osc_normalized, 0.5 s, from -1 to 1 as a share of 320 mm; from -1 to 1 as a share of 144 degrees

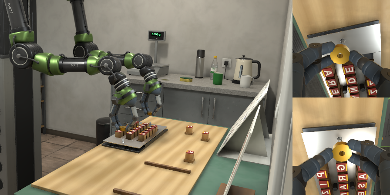R 561 -139 96, -3 0 -100, -100 -2 3, 19, tips 0 -19 145, 12 18 146, -12 17 147. L 560 140 95, -4 2 -100, 95 -31 -4, 20, tips 0 19 145, 12 -17 146, -12 -18 146. Base. Camera 1074 -1175 442, -37 91 -19, 92 39 5

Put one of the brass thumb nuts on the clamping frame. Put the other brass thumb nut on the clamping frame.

[0.010, -0.002, -0.088, -0.003, -0.001, 0.003, 0.93, 0.000, 0.000, 0.000, 0.000, 0.000, 0.000, 0.000, 0.000, 0.000, 0.010, 0.002, -0.085, -0.003, -0.001, 0.003, 0.92, 0.000, 0.000, 0.000, 0.000, 0.000, 0.000, 0.000, 0.000, 0.000, 0.000, 0.000, 0.000]
